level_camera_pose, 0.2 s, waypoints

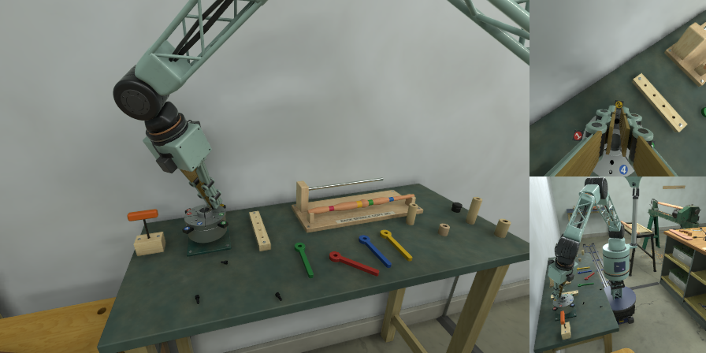R -164 347 644, 22 91 35, 84 0 -54, 9. Base. Camera 1325, -2 40 92, 100 4 0
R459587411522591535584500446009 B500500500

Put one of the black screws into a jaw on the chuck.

R459587411522591535584500446016 B500500501
